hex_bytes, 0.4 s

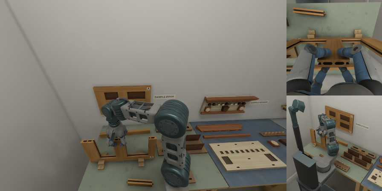R -154 554 363, 0 100 0, -74 0 67, 28, tips 0 -24 156, 24 0 157, 0 23 157, -24 0 156. Base. Camera 785, 0 52 86, 100 0 0

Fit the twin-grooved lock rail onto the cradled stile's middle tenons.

8018017E6800800800B988006988959FC80090E7FAA1190F6178008F6800800800
